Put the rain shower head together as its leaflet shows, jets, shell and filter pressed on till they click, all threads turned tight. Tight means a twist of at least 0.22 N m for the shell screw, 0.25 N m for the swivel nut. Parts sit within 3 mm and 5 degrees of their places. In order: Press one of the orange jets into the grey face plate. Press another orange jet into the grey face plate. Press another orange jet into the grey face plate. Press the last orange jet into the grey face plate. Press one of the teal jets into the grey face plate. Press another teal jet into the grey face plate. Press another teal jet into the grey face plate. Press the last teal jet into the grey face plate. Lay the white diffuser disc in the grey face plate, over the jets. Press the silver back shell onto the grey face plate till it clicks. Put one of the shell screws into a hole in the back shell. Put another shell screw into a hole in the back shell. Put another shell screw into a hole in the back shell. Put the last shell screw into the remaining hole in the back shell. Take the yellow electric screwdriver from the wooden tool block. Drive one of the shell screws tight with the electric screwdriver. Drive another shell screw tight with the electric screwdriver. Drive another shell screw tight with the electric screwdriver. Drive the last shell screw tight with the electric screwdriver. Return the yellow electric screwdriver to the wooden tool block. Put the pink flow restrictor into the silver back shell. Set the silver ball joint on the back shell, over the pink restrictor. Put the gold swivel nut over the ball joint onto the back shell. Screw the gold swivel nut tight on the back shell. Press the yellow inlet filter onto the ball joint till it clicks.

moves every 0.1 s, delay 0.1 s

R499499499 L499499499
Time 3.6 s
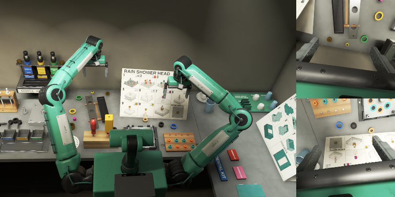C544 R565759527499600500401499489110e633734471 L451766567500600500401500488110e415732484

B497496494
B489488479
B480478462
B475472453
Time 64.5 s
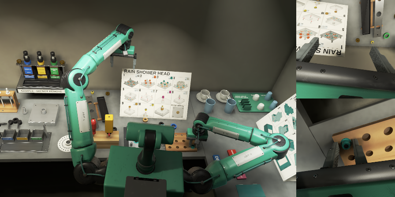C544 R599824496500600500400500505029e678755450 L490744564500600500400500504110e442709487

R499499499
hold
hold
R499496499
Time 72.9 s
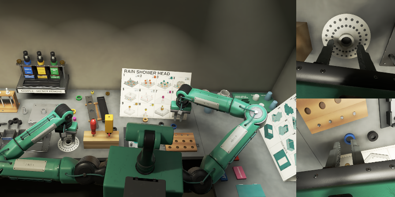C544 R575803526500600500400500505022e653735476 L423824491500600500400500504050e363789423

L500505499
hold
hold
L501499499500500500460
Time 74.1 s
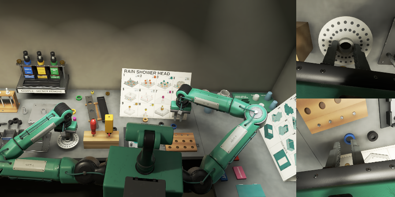C544 R575803526500600500400500505022e653735476 L423813491500600500400500504034e363786426

L502442500
L503443500
L505453500
L508462500e503475515
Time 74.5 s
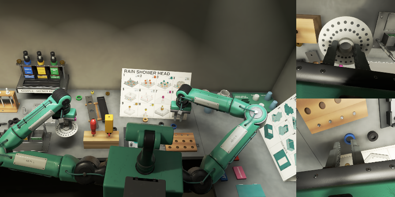C544 R575803526500600500400500505022e653735476 L424791492500600500400500504034e364776434

L509467500e503473510
L514465502e506465512
L522459504
L533458506
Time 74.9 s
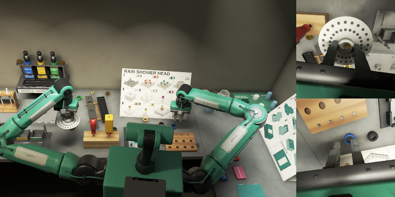C544 R575803526500600500400500505022e653734476 L430775493500600500400500504034e367761439

L542463507
L549471509e523450526
L552480510e526453526
L555487510e529457527
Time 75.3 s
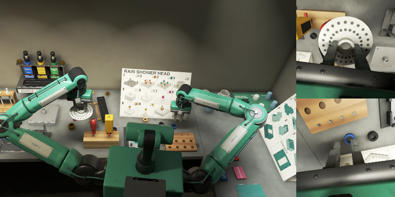C544 R575803526500600500400500505022e653734476 L450762496500600500400500504034e377740450

L556494510e532461529
L556498510e534465529
L556499510e536467529
L557500510e540470530
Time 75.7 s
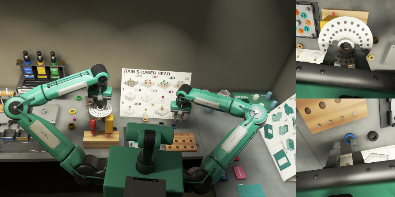C544 R575803526500600500400500505022e653734476 L474761500500600500400500504034e392724461

L556501510e542474529
L556504510e543477529
L555508511e544481529
L552514510e543486529
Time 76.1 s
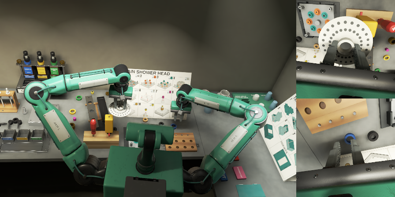C544 R575803526500600500400500505022e653734476 L498762503500600500400500504034e411713472

L550522510e542492529
L544531509e538498527
L537540507e534503526
L528546505e527507526
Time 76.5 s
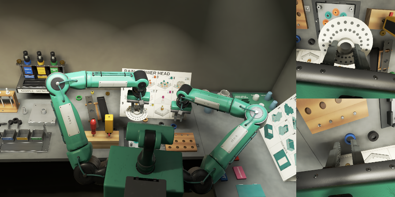C544 R575803526500600500400500505022e653735476 L518775506500600500400500504034e428711483

L520552503e521511525
L511555502e516515523
L505556501e512517522
L501553500e510517520
